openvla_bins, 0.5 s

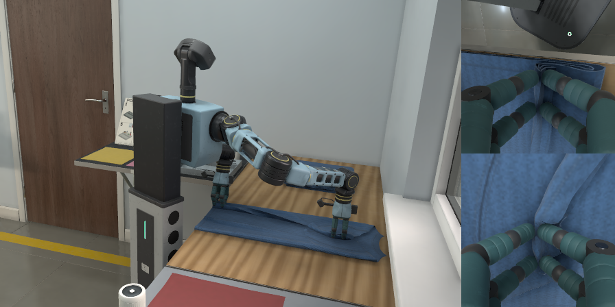R 401 300 1632, -5 95 29, 26 -27 93, 1, tips 18 -10 129, 19 7 129, -19 9 129, -19 -8 129. L -49 211 1854, -12 99 4, 24 -1 97, 2, tips 18 11 130, 19 -7 129, -19 -9 130, -19 9 130. Base. Camera 779, 5 -95 -30

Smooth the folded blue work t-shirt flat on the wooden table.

126 129 126 115 126 132 59 128 122 128 128 135 129 128 134 129 128 121 128 127 128 124 126 127 130 60 128 134 129 128 121 129 128 121 129 128 134 129 128 128 128
